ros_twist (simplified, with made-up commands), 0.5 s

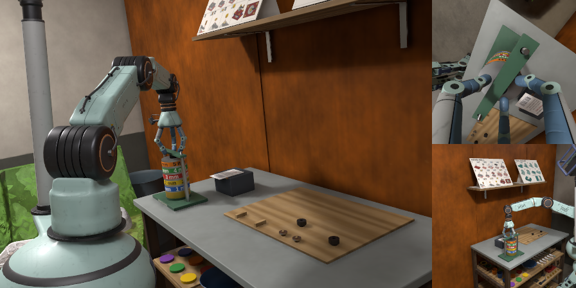R 409 514 198, -6 -5 -100, 100 -2 -6, 46, tips 0 -33 147, 25 16 146, -26 15 146. Base. Camera -178 -878 498, 48 86 -19, 85 -50 -12

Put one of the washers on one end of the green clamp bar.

twist: {linear: {x: 0.004, y: -0.056, z: 0.067}, angular: {x: 0.00, y: 0.00, z: 0.10}}
gripper: {position: 0.042}
thumb: {thumb_x: 0.000, thumb_y: 0.010, thumb_z: 0.000}
index: {index_x: -0.008, index_y: -0.006, index_z: 0.001}
middle: {middle_x: 0.007, middle_y: -0.005, middle_z: 0.000}
cmd_vel: {linear: {x: 0.000, y: 0.000}, angular: {z: 0.000}}
